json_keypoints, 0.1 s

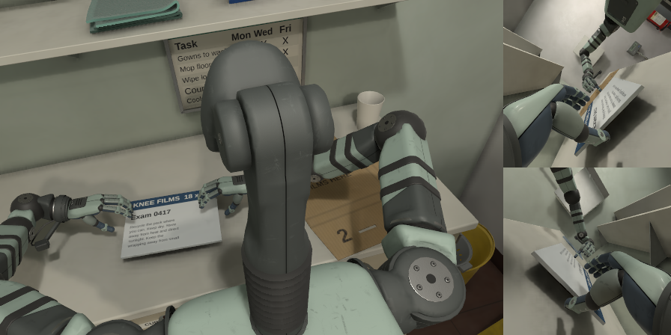R 481 41 57, 5 62 -79, 6 78 62, 62, tips 13 2 104, 18 76 105, 3 77 105, -10 77 102. L 501 278 66, -5 -62 -78, 8 78 -62, 62, tips 13 -2 104, 18 -77 105, 3 -77 105, -10 -77 102. Base. Camera -135 53 737, 73 -14 -67, -24 -97 -7
{"right": {"points": [475.0, -32.8, 151.4, 478.1, 9.1, 31.8, 483.2, 73.3, 82.4], "thumb": [12.8, 1.9, 104.5], "index": [17.6, 76.1, 105.1], "middle": [3.4, 76.7, 105.3], "ring": [-10.4, 76.6, 102.2]}, "left": {"points": [507.0, 352.6, 159.8, 504.0, 310.3, 40.1, 497.5, 246.1, 91.4], "thumb": [12.8, -1.9, 104.5], "index": [17.6, -76.9, 105.5], "middle": [3.5, -77.1, 105.2], "ring": [-10.4, -77.3, 102.1]}, "base": [0.0, 0.0, 0.000]}

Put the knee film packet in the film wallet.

{"right": {"points": [477.5, -23.8, 140.8, 481.2, 24.7, 26.4, 485.2, 75.6, 66.6], "thumb": [12.8, 11.5, 104.5], "index": [17.6, 66.5, 105.1], "middle": [3.4, 67.6, 105.3], "ring": [-10.4, 67.4, 102.2]}, "left": {"points": [506.9, 339.7, 145.7, 503.1, 291.2, 31.1, 497.9, 239.5, 72.3], "thumb": [12.8, -11.1, 104.5], "index": [17.6, -67.6, 105.5], "middle": [3.5, -67.9, 105.2], "ring": [-10.4, -68.1, 102.1]}, "base": [-0.1, 0.0, 0.000]}
